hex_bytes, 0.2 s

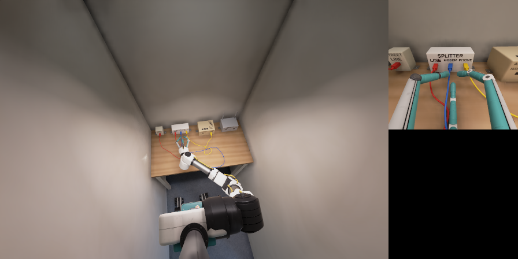R -109 1177 598, -13 37 92, 88 47 -7, 25, tips 0 -18 200, 16 9 199, -18 10 200. Base. Camera 1226, 0 86 51, 100 0 0

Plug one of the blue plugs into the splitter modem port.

8BD7C97158BF795808D9E800800800800800800800800800800800800
